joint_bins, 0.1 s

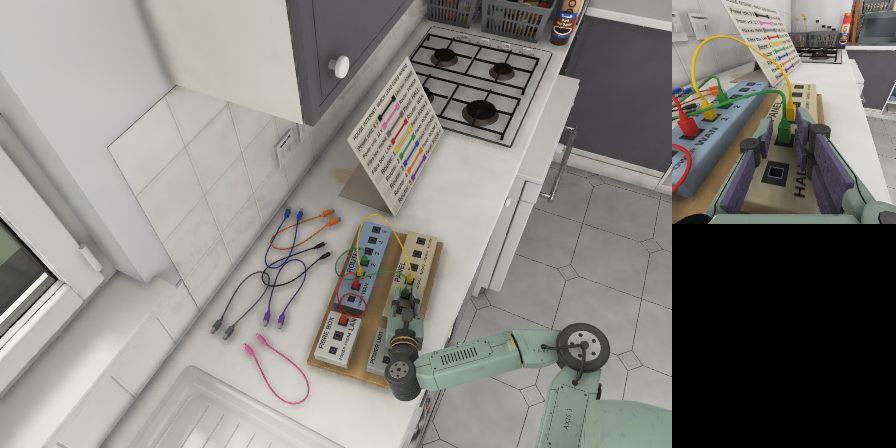R joints 102 107 -94 132 -153 101 110, 568 -441 78, 21 -95 -24, -98 -21 -4, 26. Torso joints 610. Base. Camera 461 194 1197, 25 -56 -79, -94 -33 -6

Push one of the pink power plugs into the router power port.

127 129 131 133 131 134 129 56 128 128 128 128
